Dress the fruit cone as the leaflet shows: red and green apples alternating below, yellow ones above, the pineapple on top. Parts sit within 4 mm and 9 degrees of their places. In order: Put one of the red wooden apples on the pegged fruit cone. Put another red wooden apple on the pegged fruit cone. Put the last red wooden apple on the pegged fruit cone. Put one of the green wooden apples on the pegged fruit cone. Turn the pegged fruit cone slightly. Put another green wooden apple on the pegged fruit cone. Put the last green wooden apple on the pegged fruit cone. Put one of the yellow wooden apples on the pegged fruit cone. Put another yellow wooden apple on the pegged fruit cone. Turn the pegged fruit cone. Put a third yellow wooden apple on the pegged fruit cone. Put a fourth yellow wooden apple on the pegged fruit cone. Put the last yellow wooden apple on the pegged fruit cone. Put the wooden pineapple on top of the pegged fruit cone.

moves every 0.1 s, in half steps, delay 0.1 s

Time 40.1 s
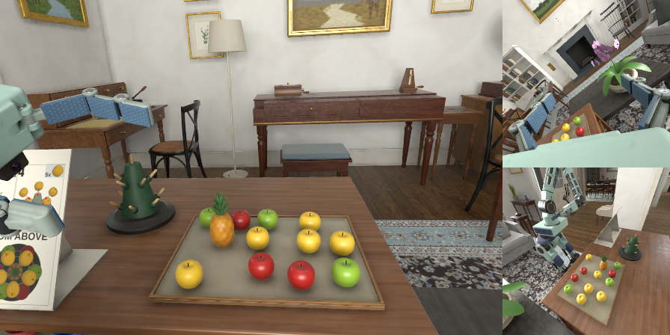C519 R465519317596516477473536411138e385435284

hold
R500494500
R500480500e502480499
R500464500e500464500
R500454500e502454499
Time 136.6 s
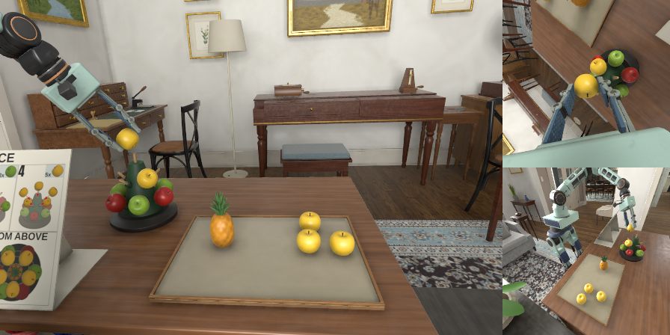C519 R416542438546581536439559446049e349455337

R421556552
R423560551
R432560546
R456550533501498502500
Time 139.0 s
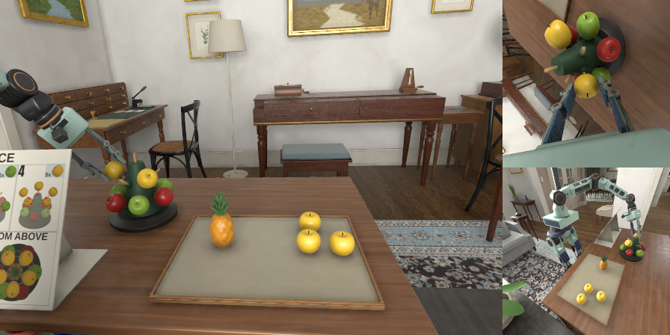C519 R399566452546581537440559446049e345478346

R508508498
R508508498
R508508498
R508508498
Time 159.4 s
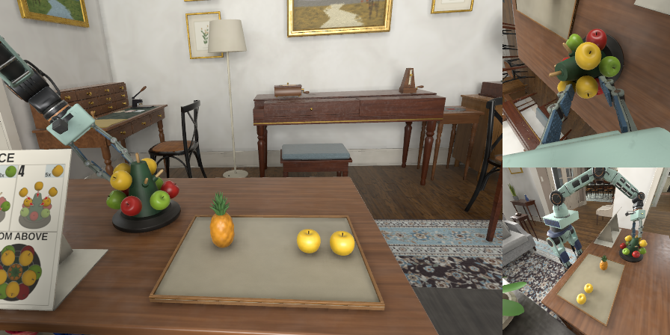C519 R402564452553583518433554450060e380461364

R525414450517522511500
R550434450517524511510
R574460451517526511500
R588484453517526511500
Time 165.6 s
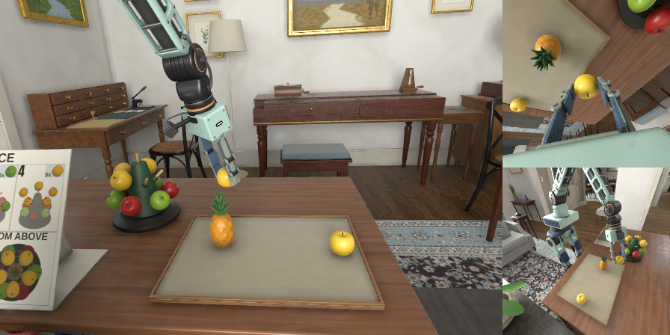C519 R477566431516595528432490573049e439440351

R427486555499486537500
R433490549499484537500
R439492547499484537500
R443496542499486537500
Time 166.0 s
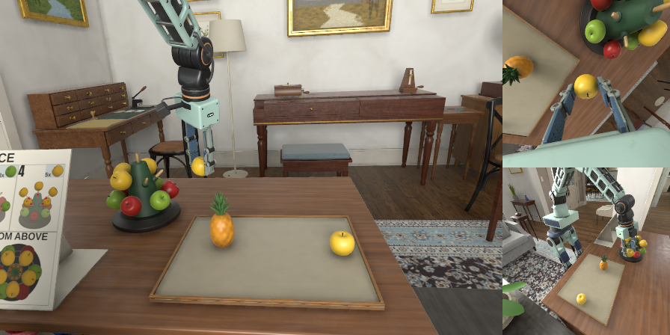C519 R461562443489596527429473565049e449448353

R445496541499486537500
R446496538501486536500
R450498534500488534500
R455504522501492527500
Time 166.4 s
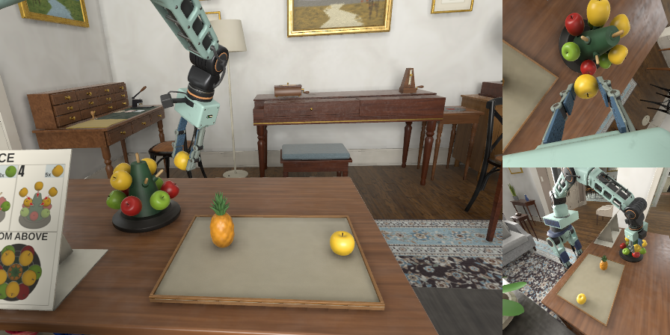C519 R448561452462589524432455558049e456462358

R465510512502496517500
R480508504502498508500
hold
hold
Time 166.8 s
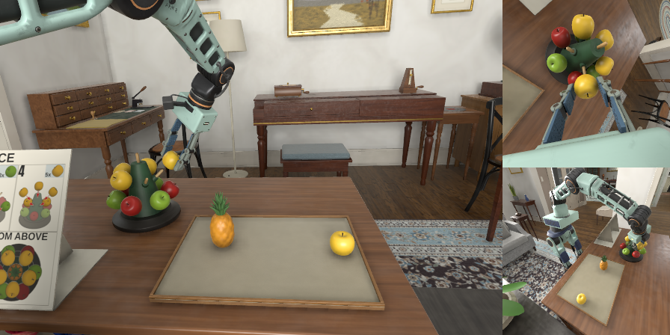C519 R441562456448583522437446555049e457471361

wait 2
R497502499
R493506499
R490508499
R490508499
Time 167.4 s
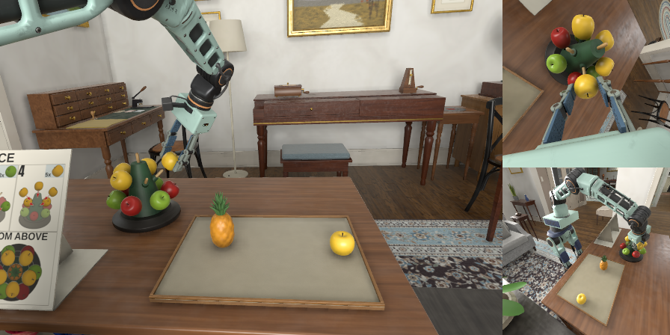C519 R440563456448583522437446555049e457471361

R490506499
R492506498
R492508498
R492508498
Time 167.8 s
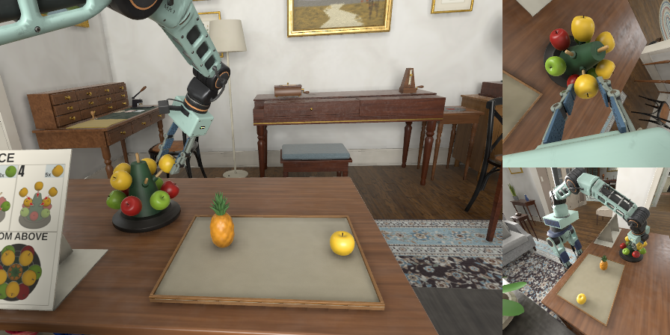C519 R438565455449583522437446555049e457471361

R492508498
R492506498
R492506498
R492506498
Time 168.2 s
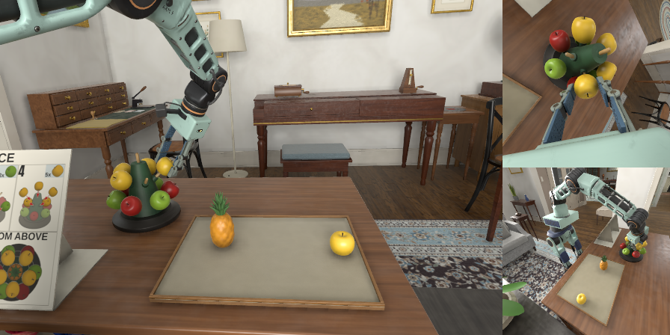C519 R436566455449583522437446555049e457471361

R492508498
R492508498
R492508498
R492506498
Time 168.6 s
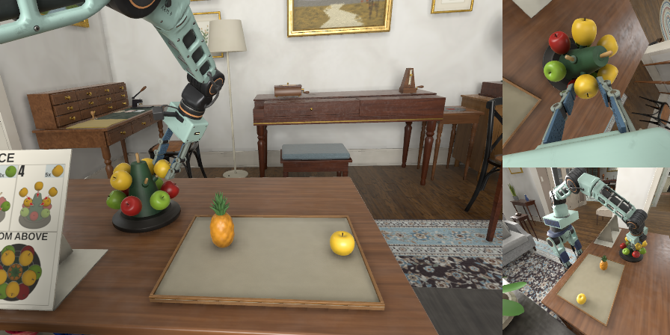C519 R434568454448583522437446555049e457471361

R492506498
R495504498
hold
hold
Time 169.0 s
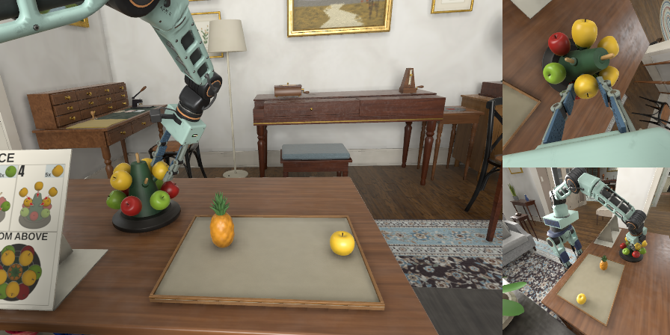C519 R433569454449583523437446555049e456470361

R497502499498500501511
hold
hold
hold
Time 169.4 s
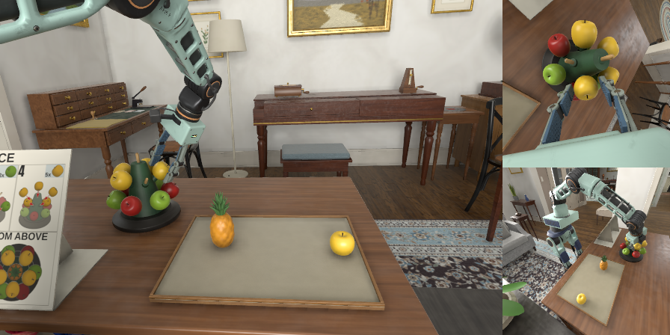C519 R433569454448583522437446555061e456471361

R506492499
R519476492
R541466480500502496500
R570472465500504487500
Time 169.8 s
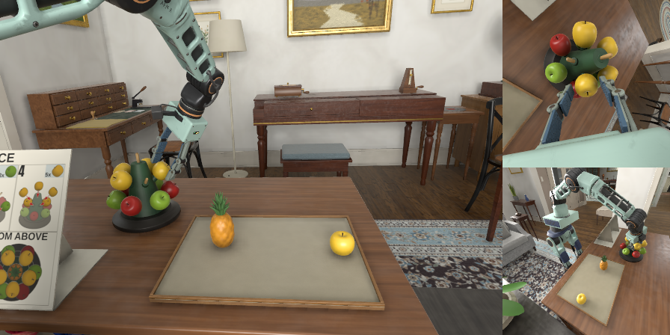C519 R436566453449583522437446555061e457469360

R589486454501506481500
R597498452502508478500
R602506449501510477509
R598510450501510477500e514464463
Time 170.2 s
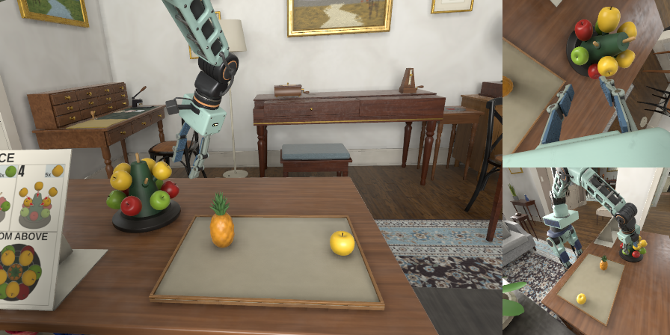C519 R455564443462589526433454558061e460458352

R598512450501508477500e513470466
R598514450501510477500e509472470
R596514451501510477500
R598512450501510477500
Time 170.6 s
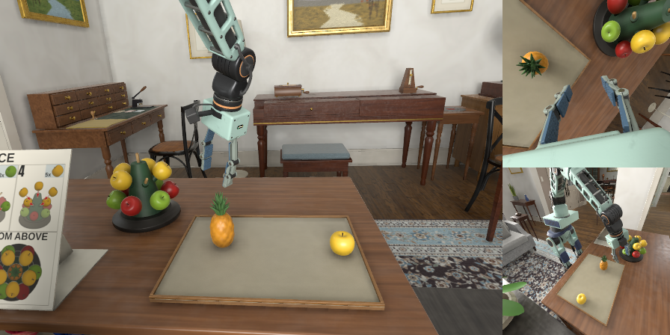C519 R476566432480593529431465563070e463451345

R601512450501510477500
R601512450500510475500
R598514450500510475500
R596512451501510477500
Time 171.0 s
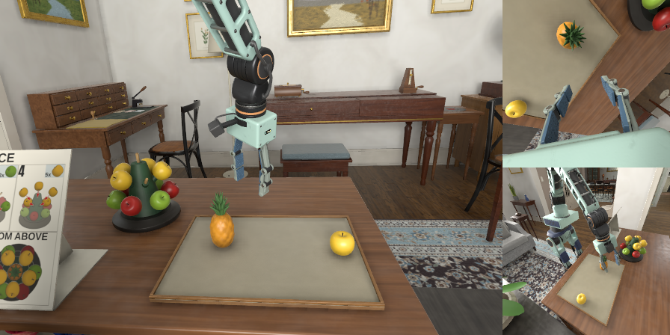C519 R497569421498595531430477568070e464447340

R598512450503510476500
R600512449503510476500
R598512450501508477500
R598512450501510477500
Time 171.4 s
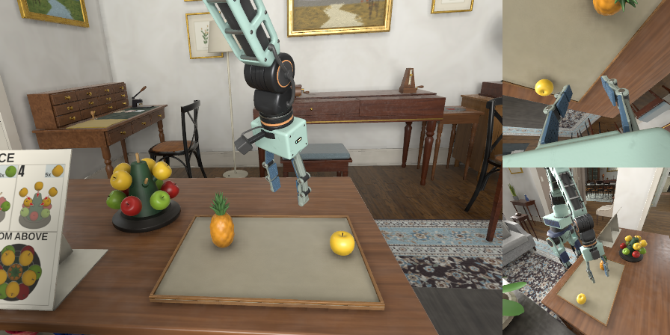C519 R518572409517593532432488572070e466446337

R596514451504510478500
R595518449504510478500
R582522454503508480500
R552526470501506486500
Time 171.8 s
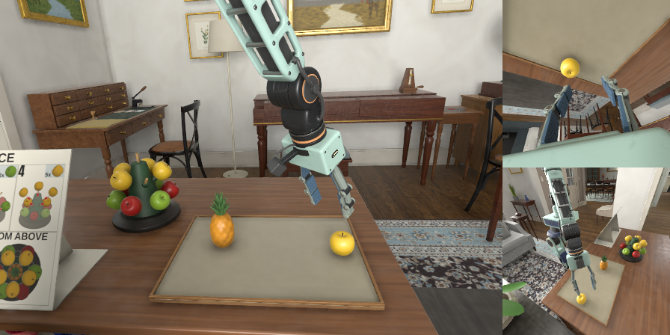C519 R539575398534589532436497577070e469448335

R525522482
R508512493
R503502496499500498500
hold
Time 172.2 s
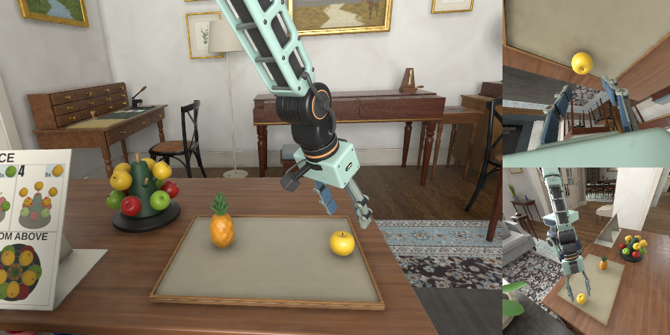C519 R544579394538587532437500578070e472451335

hold
R495524498
R489548497
R488562495
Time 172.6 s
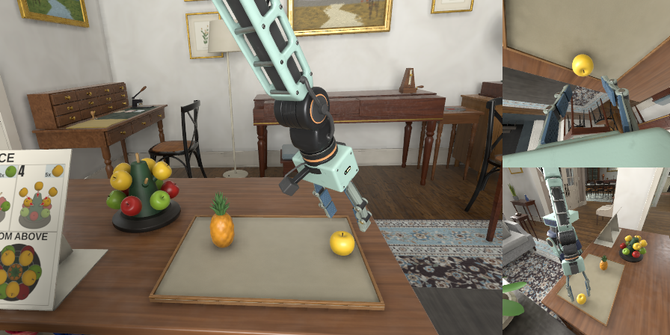C519 R543582394539587531437500578070e472452336

R490556494
R490544494
R493530495
R496516497
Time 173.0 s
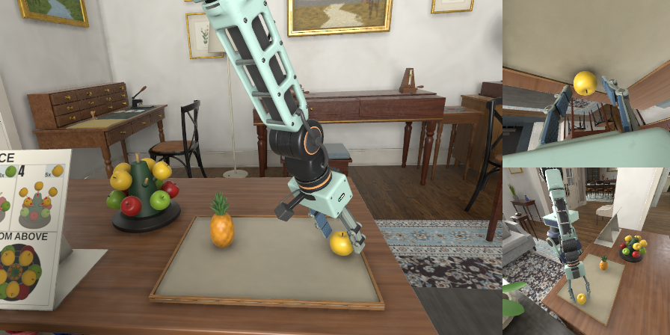C519 R541593393539587531437500578070e474459339

hold
hold
R500498500500500500473
hold
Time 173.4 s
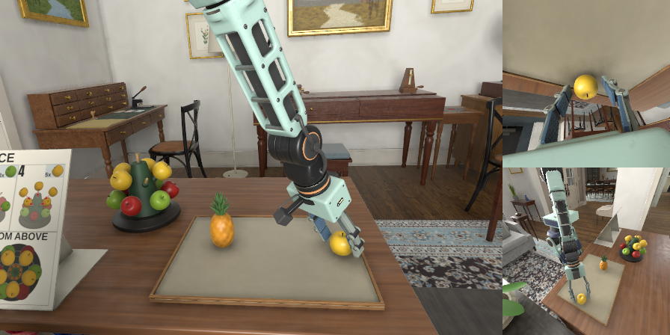C519 R540594392539587531437500578070e474460340

hold
hold
hold
hold
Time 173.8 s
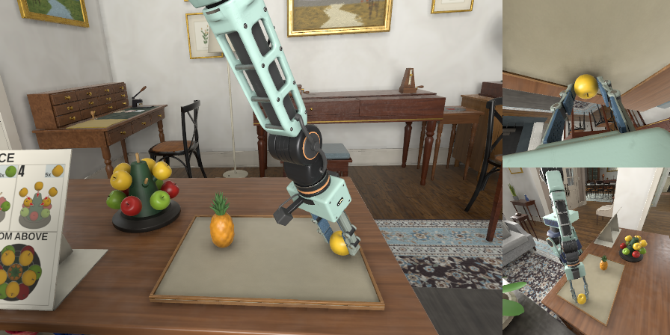C519 R540594392539587531437500578050e474460340

R500500500500500500492
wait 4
R498478501
R491454505503502501500
R462442523508508507500
R433444541511514512500
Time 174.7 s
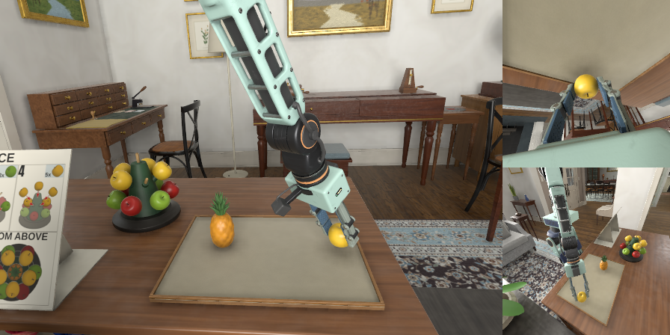C519 R539588393539586532438498579050e473456339

R417456552513516516500
R409464558517518518500
R407472559518518520500
R407474559517518518500
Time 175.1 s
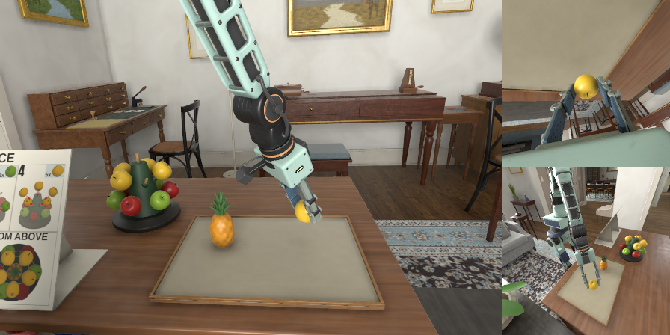C519 R521578405533587537450483585050e464447340

R406474557515518519500
R406474557515518519500
R407472559515518519500
R407474555513518520500
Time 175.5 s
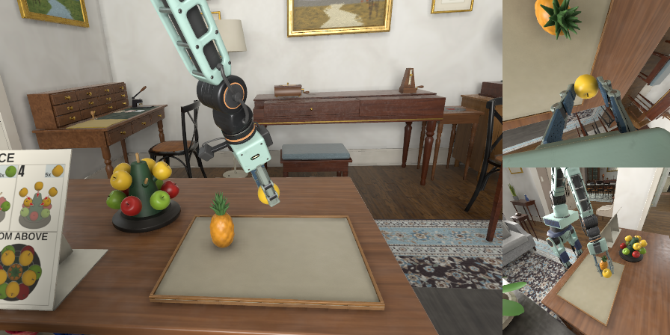C519 R501573418527586543466467588050e455442343

R404474554514516522500
R401476549514516522500
R400476538514516522500
R394478527512518523500
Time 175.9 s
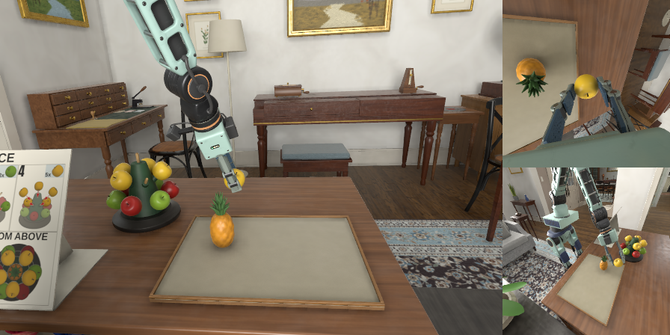C519 R480567429520585549484454587050e446438345

R391480518511518521500
R390482507511516521500
R389484496511516524500
R393488487509516525500
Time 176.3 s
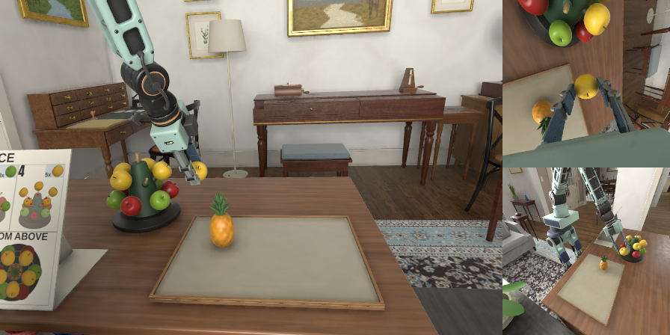C519 R457563432514583554503445583050e439433344

R391490484509516525500
R393494487508516523500
R417500497507512517500
R446508506503506510500
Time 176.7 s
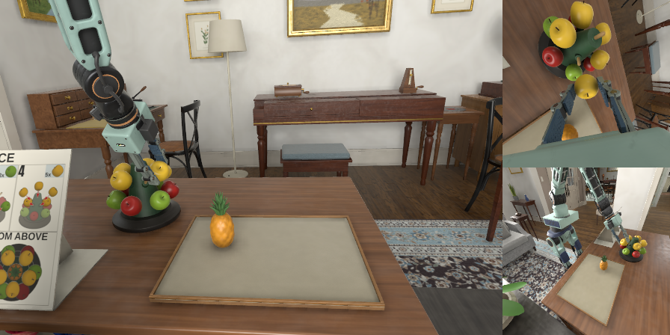C519 R434561429507581558523442578050e438431341

R474510507
hold
hold
hold
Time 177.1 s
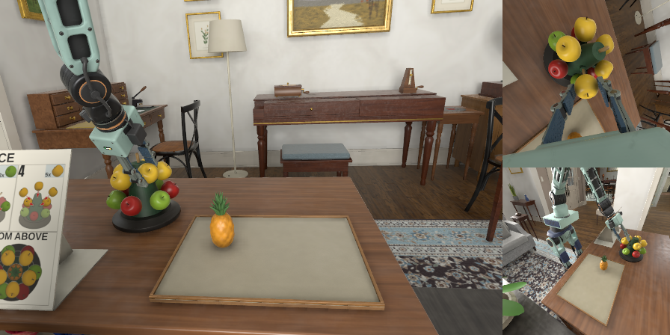C519 R430563431506581559526442577050e437432343

R500500500
hold
R499504503
R497508504
R497508506
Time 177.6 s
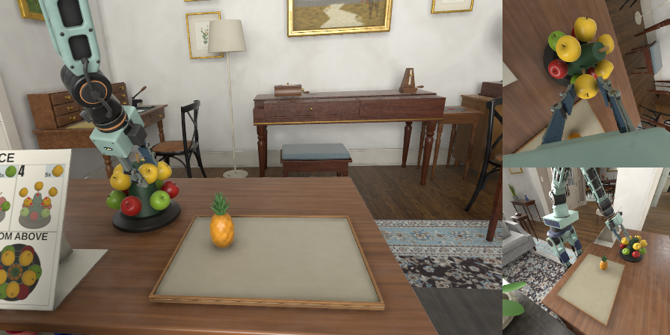C519 R429563431506581559526442577050e437432343

R495506507
R495506507
R495508507
R495508507
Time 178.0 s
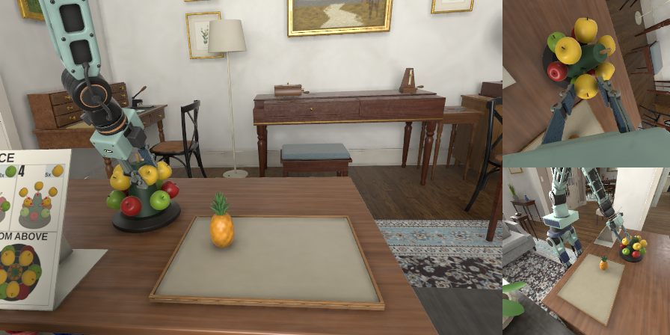C519 R429565432506581559526442577050e437434345

R495508507
R495506507
R495506507
R495508507
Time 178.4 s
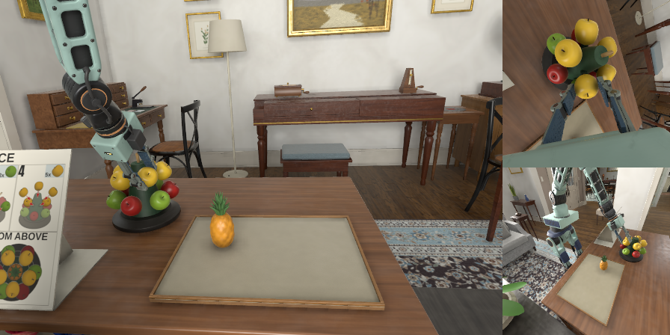C519 R428566434506581559525442577050e437435347

R494508506
R495506507
R495506507
R495508507
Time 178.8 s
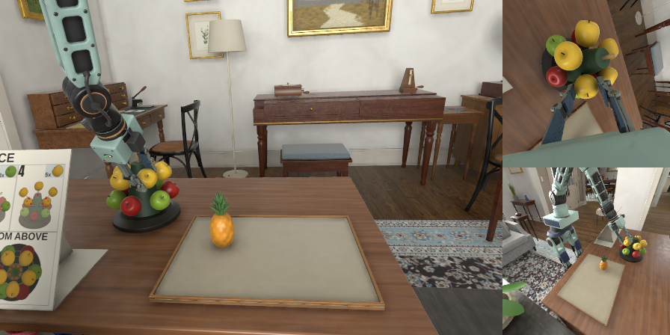C519 R427568435506581559525442577050e436437349

R495506507
R500500500
hold
hold
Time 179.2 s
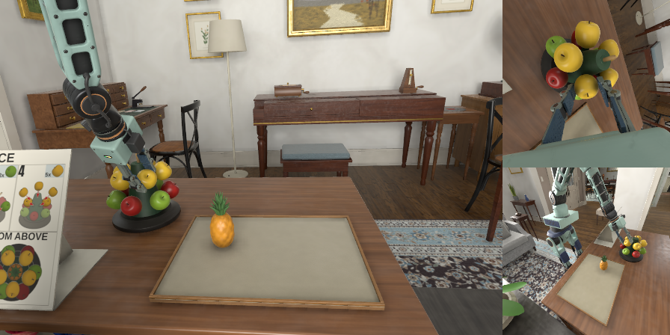C519 R426569436506581559525442577050e436438350

hold
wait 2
R500500500500500500511
hold
hold
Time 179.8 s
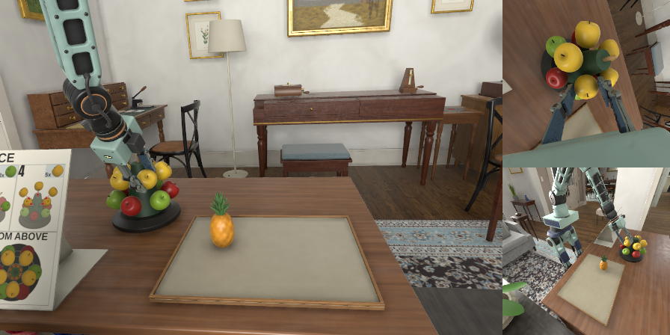C519 R426569436506581559525442577055e436438350

hold
hold
R510494493
R525484480
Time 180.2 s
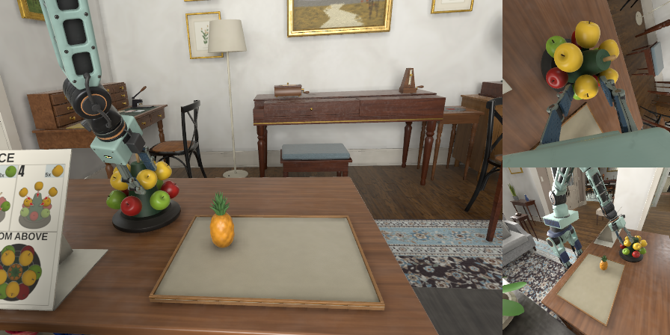C519 R426569436506581559525442577061e436438350

R538482466499494494500
R540488456496484484500
R538496452491478475500
R534498454490476473500
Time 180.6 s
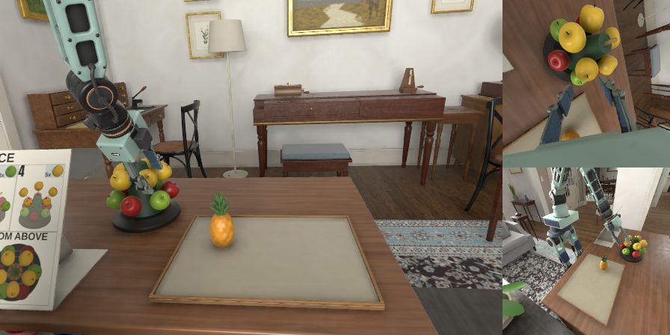C519 R434565428508581558515442580061e439433344

R531502456490476473500
R532506453490476473517
R530506454488474474500
R530506454488474474500
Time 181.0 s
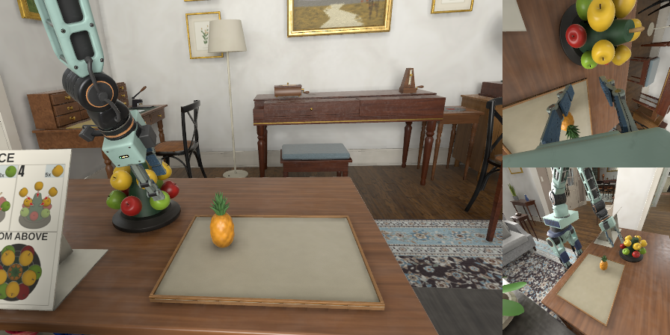C519 R441566418514583554488447584063e435429341

R531506456488476474500
R534508457488476474500
R535508460487476475500
R540510460485476476500
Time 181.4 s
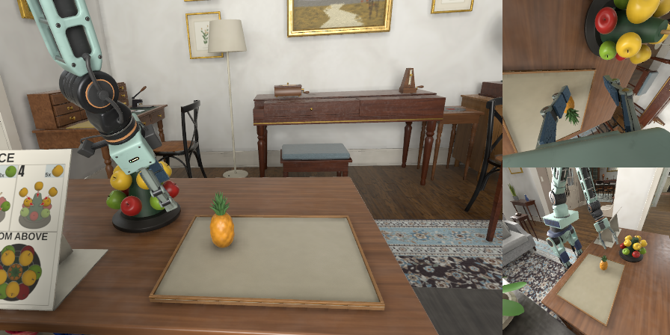C519 R447567408519585550463459583078e431427339

R540508465485474476500
R544510467485474476500
R548510474486476478500
R551512481486476478500
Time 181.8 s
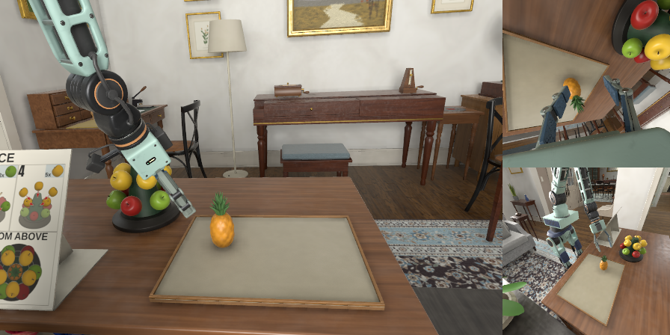C519 R456569401524586545441476577078e429426339

R552512488484474479500
R552516490483474477500
R546520498488480482500
R532526505492488489500
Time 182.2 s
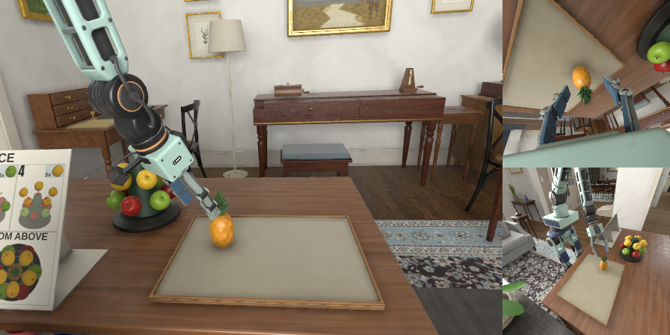C519 R467572398530587540425495566078e429428342

R520520507494494494500
R508510502
hold
hold
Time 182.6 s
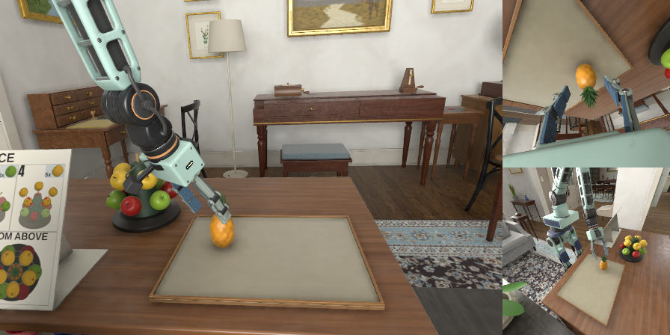C519 R471575399531587538422500563078e429432346

R501502502
R508522511
R516544521
R521556527
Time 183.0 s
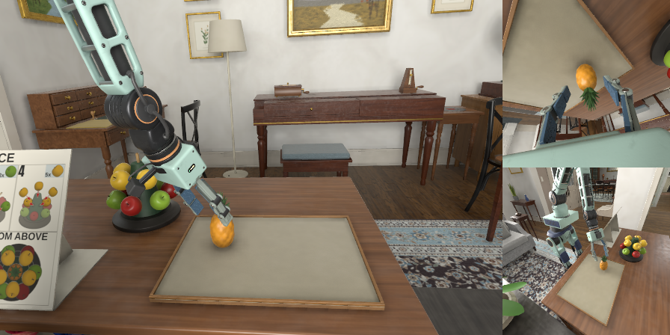C519 R472579400531587538422500563078e430434348

R521554527
R515542519
R509528513
R504512507
